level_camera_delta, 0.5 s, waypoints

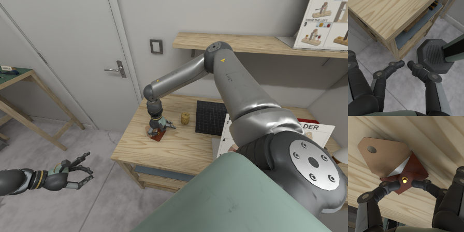R -92 612 421, 1 100 -1, 86 -1 51, 21, tips 0 -20 129, 23 102 130, 0 18 130, -23 102 129. L -394 584 165, 55 77 31, 48 1 -88, 5, tips 0 12 145, 23 -102 129, 0 -10 146, -23 -103 129. Base. Head -35 47. Camera 631, 0 73 68, 100 0 0

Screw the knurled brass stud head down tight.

R499500501500416501501t500500500i500500500m500501500r500500500 L500500500500500500501t500500500i500499500m500500500r500500500 B500500500
